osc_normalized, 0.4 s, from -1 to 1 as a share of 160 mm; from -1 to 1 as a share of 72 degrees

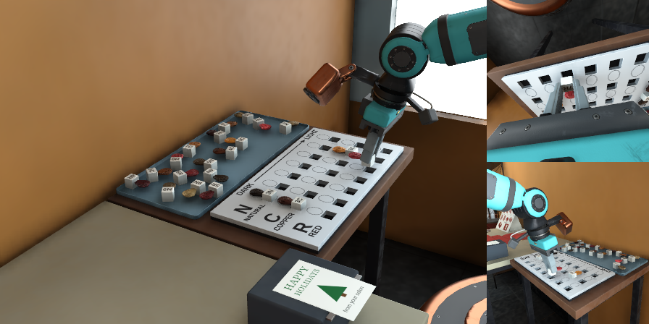R 408 -82 52, 23 -8 -97, 34 94 0, 21. Base. Camera 408 996 589, 21 -86 -46, -98 -22 -3

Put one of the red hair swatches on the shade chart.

[0.003, 0.004, -0.004, 0.000, 0.000, 0.000, 0.80, 0.000, 0.000, 0.000]
